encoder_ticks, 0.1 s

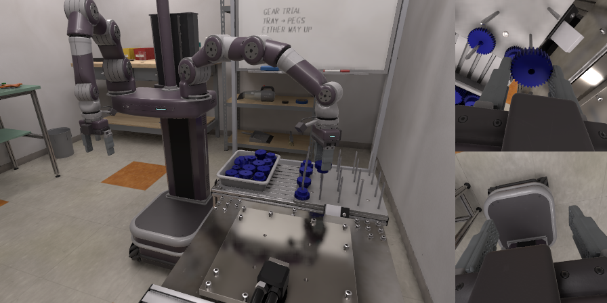R joints -17 21 34 116 0 9 16, 333 -106 131, 0 0 -100, 0 -100 0, 94. L joints 72 58 21 44 0 55 42, 233 711 142, 1 2 -100, 91 41 2, 50. Torso joints 575. Base. Camera 1087 691 524, -87 -31 -39, -33 94 -2
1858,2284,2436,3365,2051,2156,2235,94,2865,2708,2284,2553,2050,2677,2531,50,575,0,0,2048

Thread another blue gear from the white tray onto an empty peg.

1858,2277,2453,3354,2050,2158,2235,94,2868,2755,2238,2562,2051,2673,2526,42,576,0,0,2048
